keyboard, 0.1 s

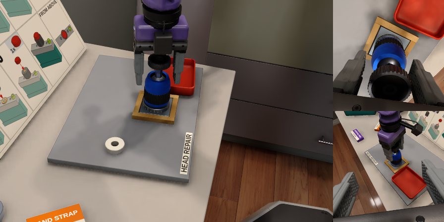R 171 260 850, -54 50 -68, -79 -2 62, 94. L 12 470 677, 0 100 0, 99 0 14, 64. Base. Camera 570, 4 64 77, 100 -6 0

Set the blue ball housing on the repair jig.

L> f2
